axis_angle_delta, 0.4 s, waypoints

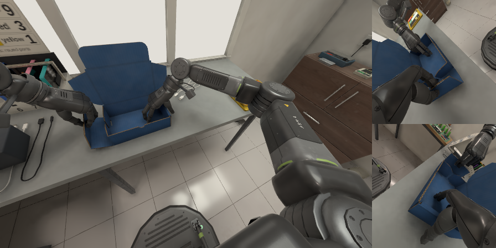R 554 -114 18, 4 -2 -100, -7 100 -3, 96, tips 15 -12 123, 24 106 124, 6 106 125, -10 40 66, -22 39 59. L 544 144 86, 13 17 -98, -9 98 16, 0, tips 15 -39 124, 24 -52 125, 7 -52 125, -10 -40 60, -21 -39 55. Base. Head -24 40. Camera 185 -35 446, 53 -31 -79, -40 -91 9

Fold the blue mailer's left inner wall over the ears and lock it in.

right position: 0.0 -0.2 -0.6; rotation: -0.98 0.13 -0.12 1.5; thumb: 0.0 0.1 0.0; index: 0.0 0.0 0.0; middle: -0.1 -0.3 0.1; ring: 0.0 0.0 0.0; little: 0.0 0.0 0.0
left position: 0.0 -0.8 1.3; rotation: 0.99 0.13 0.02 1.1; gripper: 0.0; thumb: 0.3 -2.1 -0.9; index: -0.3 1.0 -0.5; middle: -0.2 1.1 -0.6; ring: 0.0 -0.1 -0.3; little: 0.0 0.0 -0.2
base: 0.0 0.0 0.0
